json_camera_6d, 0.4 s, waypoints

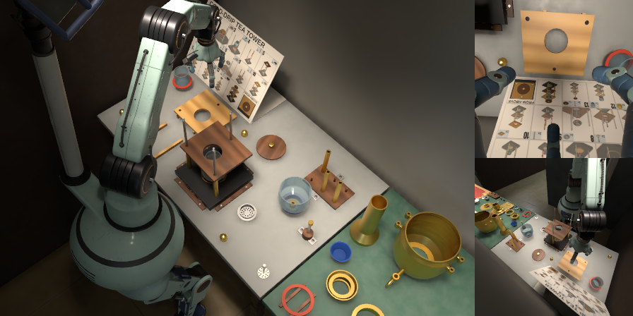R -103 -300 1774, -1 57 82, -25 -80 55, 99, tips 0 -57 146, 50 28 146, -50 28 146. Base. Camera 2256, 1 -56 -83
{"arm": {"position": [-0.103, -0.300, 1.774], "rotation": [-0.968, 0.200, -0.149, -0.249, -0.798, 0.548], "gripper": 0.099, "thumb": [0.000, -0.057, 0.146], "index": [0.050, 0.028, 0.146], "middle": [-0.050, 0.028, 0.146]}, "base": [0.000, 0.000, 0.000]}

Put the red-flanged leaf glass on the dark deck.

{"arm": {"position": [-0.122, -0.345, 1.916], "rotation": [-0.897, 0.365, -0.250, -0.442, -0.747, 0.496], "gripper": 0.098, "thumb": [0.000, -0.057, 0.146], "index": [0.050, 0.029, 0.146], "middle": [-0.050, 0.028, 0.146]}, "base": [0.000, 0.000, 0.000]}
